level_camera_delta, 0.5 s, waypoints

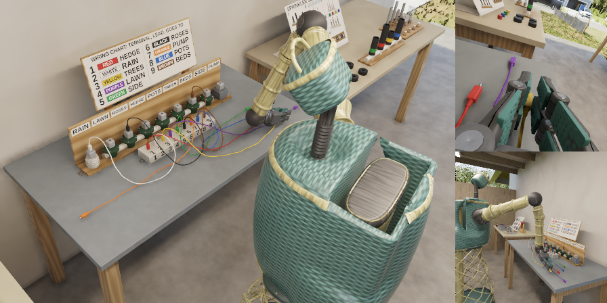R 339 1298 1798, 68 36 63, 68 0 -73, 12. Base. Camera 1355, 3 65 76, 100 -5 0

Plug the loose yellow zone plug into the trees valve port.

R398376496468507538488 B500500500
